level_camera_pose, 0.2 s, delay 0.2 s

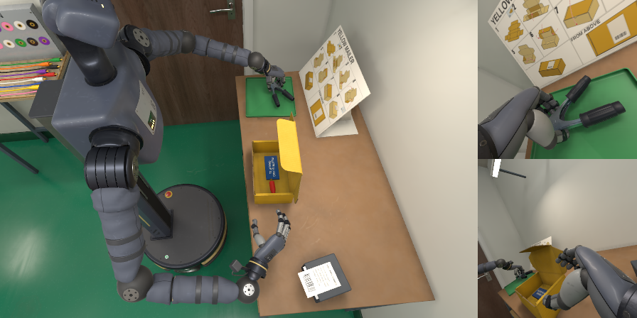R 56 881 297, -10 27 96, 90 -39 20, 70, tips 15 4 124, 21 90 125, 4 89 125, -13 90 121, -27 92 108. L 143 1012 1011, 1 100 4, -92 2 -38, 34, tips 16 -16 124, 20 -66 125, 4 -64 125, -12 -61 122, -27 -61 109. Base. Camera 1901, -3 86 51, 100 4 0
R514720324490527596590461520070t500500500i500500500m500500500r500500500l500500500 L536753503501600504408502462034t500500500i500500500m500500500r500500500l500500500 B500500500

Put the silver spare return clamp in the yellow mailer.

Rt500501500i500499501m500499500l500501500 L531736487501600504404502471019t501462489i500521493m500510496r501505498
